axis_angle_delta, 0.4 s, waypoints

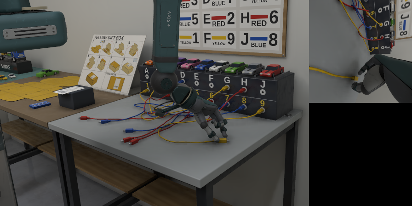R 531 -155 21, 21 -54 -81, 93 37 -1, 16, tips 15 25 124, 15 69 125, 6 44 74. Base. Camera -28 -909 407, 41 87 -28, 89 -44 -7

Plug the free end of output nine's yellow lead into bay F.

position: 0.0 0.0 -1.1; rotation: -0.62 -0.22 0.75 0.4; gripper: 1.5; thumb: 0.0 0.2 0.0; index: 0.0 -0.2 0.0; middle: 0.0 0.0 0.0
base: 0.0 0.0 0.0
